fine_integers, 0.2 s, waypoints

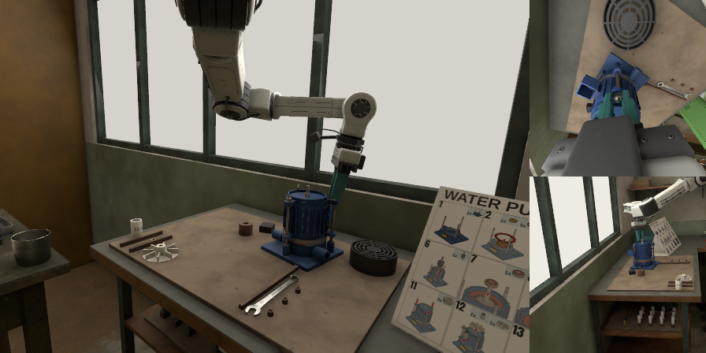R 708 63 187, -10 13 -99, -62 -78 -4, 19. Base. Camera 114 -444 378, 57 80 -20, 82 -58 4
70849,6314,18747,-28778,9949,2159,1872,0,0,0

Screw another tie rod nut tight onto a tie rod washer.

70898,6339,18776,-29834,-2656,1384,1872,19,28,0
